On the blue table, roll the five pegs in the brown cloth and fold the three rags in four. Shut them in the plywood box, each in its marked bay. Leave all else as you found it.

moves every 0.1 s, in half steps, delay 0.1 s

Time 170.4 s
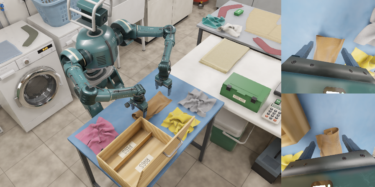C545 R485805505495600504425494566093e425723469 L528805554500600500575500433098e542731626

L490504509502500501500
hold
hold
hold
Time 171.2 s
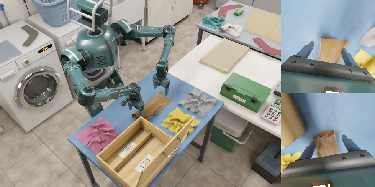C545 R482808508500600500425500566086e424725468 L525808556500600500575500433090e541733627

R502542501 L498542499
R502530501 L501530498
R501522498498500499500 L500522500
R501516498 L498518499
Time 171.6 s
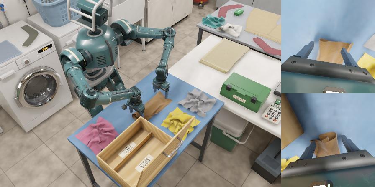C545 R483815508500600500425500566084e426729469 L525815556500600500575500433090e541736625

R500514500 L500514500
R500512500 L500512500
R500512500 L500512500
R500508500 L500510500
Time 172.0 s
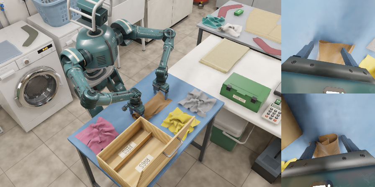C545 R483818507500600499425500566084e426731470 L525818556500600500575500433090e541738624

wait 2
R500500500
hold
R500500500500500500489 L500500500500500500487
hold
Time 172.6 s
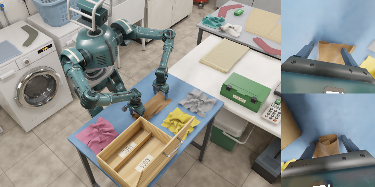C545 R482819507500600499425500566084e426732470 L525819556500600500575500433090e541739624

hold
hold
R502500501500500500490 L500500500500500500489
hold
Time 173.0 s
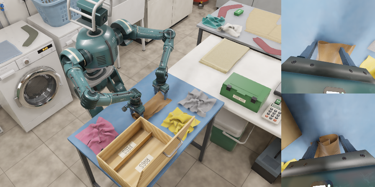C545 R482819507500600499425500566073e426732470 L525819556500600500575500433077e541739624

hold
hold
R500500500500500500490 L500500500500500500490
hold
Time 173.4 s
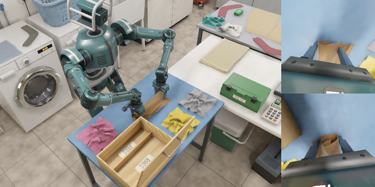C545 R483819507500600499425500566063e426732470 L525819556500600500575500433066e541739624

R500500500500500500497 L500500500500500500497
hold
R500500500500500500490 L500500500500500500490
hold
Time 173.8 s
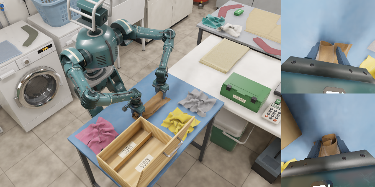C545 R483819508500600499425500566052e426732470 L525819556500600500575500433054e541739624

hold
hold
R498500499500500500490 L500500500500500500490
hold
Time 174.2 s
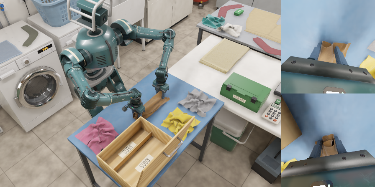C545 R483819508500600499425501566037e426732470 L525819555500600500575500433040e541739624

R500502500 L500500500500500500497
hold
R500500500500500500490 L500502500500500500490
R500500500
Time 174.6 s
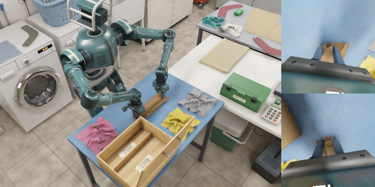C545 R483819507500600499425501566027e426732470 L525819555500600500575500433028e541739624

L499502502502500501497
hold
hold
hold
R500500500500500500490 L500500500500500500490
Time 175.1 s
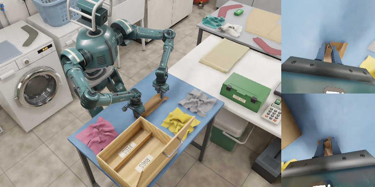C545 R483819507500600499425501566022e426732470 L525819556500600500575500433021e541739624

R500500500500500500490 L500500500500500500490
R500500500502500501492 L500502500500500500494
R500502500502500501494 L500502500500500500494
R500502500500500500494
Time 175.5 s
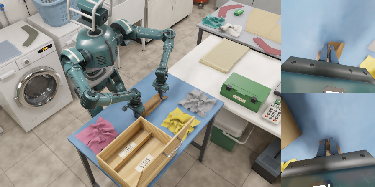C545 R483819508500600499425500566011e426732470 L525819555500600500575500433006e541739624

hold
hold
L499502502500500500490
R500500500499500502490
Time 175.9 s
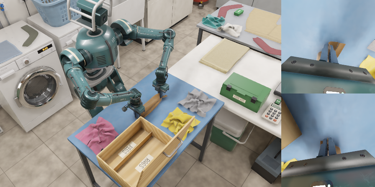C545 R483819508500600499425501566005e426732470 L524819555500600500575500433005e541739624

hold
hold
hold
hold
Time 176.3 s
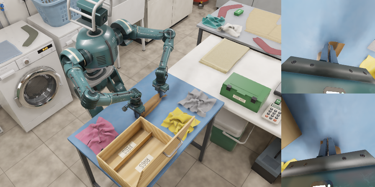C545 R483819508500600499425500566005e427732470 L524819556500600500575500433005e541739624

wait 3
L502502501
R498498499 L503500499
R500496500503500499500 L501496498502500501500
R499492502 L501494498
R499488502 L501490498
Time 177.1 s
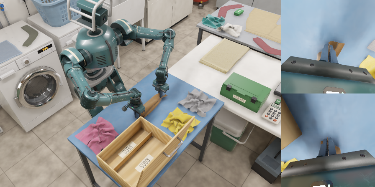C545 R483819508500600500425500566005e426732470 L524819555500600500575500433005e541739624

R499484502 L501484498
R499480502 L500478500
R499476502e502482501 L498474499
R500472500e501476498 L499474497
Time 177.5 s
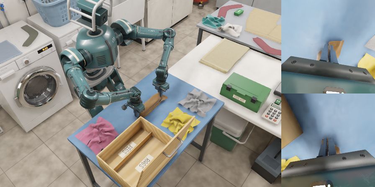C545 R482815508500600500425500566005e425730469 L524815555500600501574500433005e541737624

R502472501e498482499 L499474497e503482499
R499478502e496490499 L498478499e502486501
R501480503 L501478498
hold
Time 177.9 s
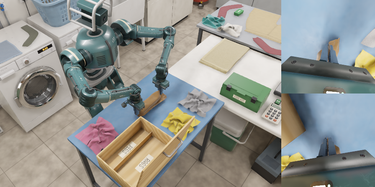C545 R483810508500600500425500566005e425726469 L524810555500600500575500433005e541734625

hold
hold
hold
R500490500 L498490499
R500480500502500501500 L499480497
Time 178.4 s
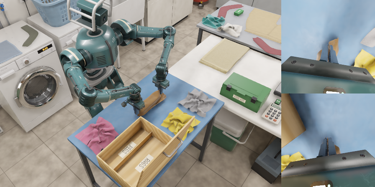C545 R483809508500600500425500566005e425726469 L524809555500600501575500433005e541734625

R500462500 L499462497501500503500
R500450500501500503500 L499448497
R501438498503500503500 L499438497501500503500
R499438496503500503500 L499436497501500503500
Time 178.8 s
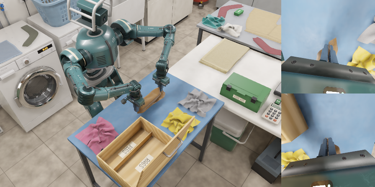C545 R483801508499600501425498567005e424723468 L524801554499600501575502433005e542731625

R501438492503500503500 L499438491503500503500
R501442485503500503500e488468498 L499442483505500504500
R503444473504500506500 L501444473504500506500
R503446467504500506500 L501448466504500506500
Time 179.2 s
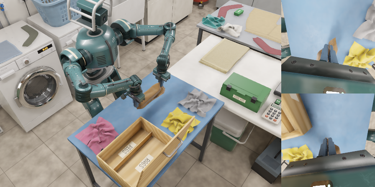C545 R483788506497600503426495567005e421717468 L524788552496600504574505433005e542726624

R503450461506500506500 L503450461504500506500
R503456459505500504500 L503456459504500506500
R506470451505500504500 L506468451504500506500e492482449
R506480445503500503500 L505482447e490488444
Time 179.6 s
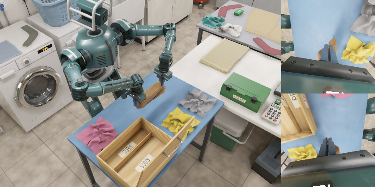C545 R484778498493600507426490566005e418713467 L525778544492599507574510434005e541722616

R508490439502500505500 L507490441503500503500e486492436
R509494437503500503500 L509494437503500503500
R508498439503500503500 L509496437503500503500
R507498437503500503500 L507498437503500503500
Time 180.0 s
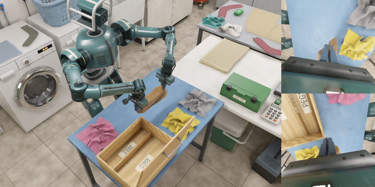C545 R485776485490599510426486566005e417714467 L527776531490599509574514434005e539720603

R506498439e508500503 L506498439501500503500
R509496444501500503500 L507498443501500503500
R506496458501500503500 L505498460501500503500
R503498472 L503498473
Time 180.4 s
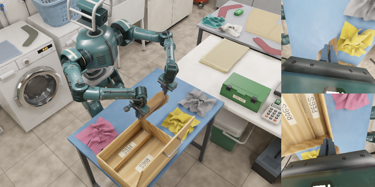C545 R487776473488599511427483566005e418714467 L528776519487599511573517434005e533721589

L500500487
hold
R500500500 L500500500
hold
hold
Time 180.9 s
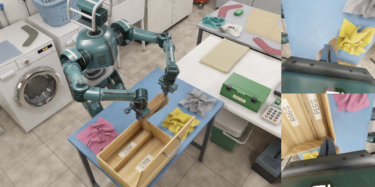C545 R487776470487599511427483566005e419715467 L529776517487599511573517434005e531721586

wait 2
B500499500
hold
B500498500
B500497500
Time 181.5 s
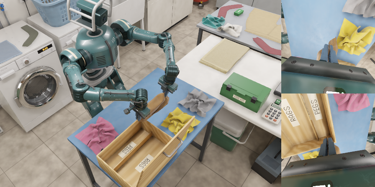C545 R487776470487599511427483566005e419715467 L528776516487599511573517434005e531721585

hold
R500500500502500501500 B500497500
B500497500
B500496500
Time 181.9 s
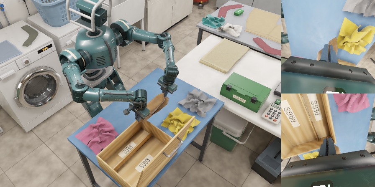C545 R486776469487598512427482566005e418715466 L528776516487599511573517434005e530721585

B500496500
B500495500
B500495500
B500495500
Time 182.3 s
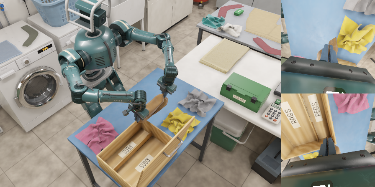C545 R485776468487598512427482566005e417715465 L526776514487599511573517434005e529721583

B500495500
B500495500
B500495500
B500495500
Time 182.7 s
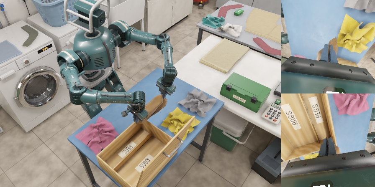C545 R484776466487598512427482566005e416715463 L525776513487599511573517434005e528721582

B500495500
B500494500
B500494500
B500494500
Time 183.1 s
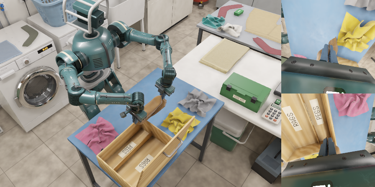C545 R482776464487598512427482566005e415715462 L524776511487599511573517434005e526721580

B500494500
B500494500
B500495500
B500495500
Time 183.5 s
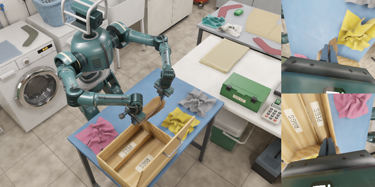C545 R481776463487598512427482566005e413715460 L522776509487599511573517434005e525721578

B500495500
B500495500
B500495500
B499495500
